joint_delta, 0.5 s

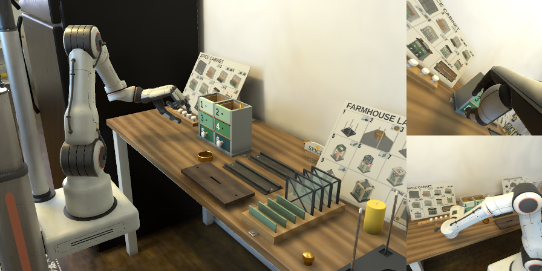R joints -55 16 117 -111 88 92, 564 269 102, 49 -41 -76, 78 -18 60, 21, tips 21 37 177, 22 96 178, 9 62 105, -14 57 94, -30 55 84. Torso joints 363. Base. Camera -218 -1162 694, 48 78 -39, 85 -53 -2

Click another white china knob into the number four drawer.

R502553372580389268499t500500500i500499500m500500500r500500500l500500500 B500500500
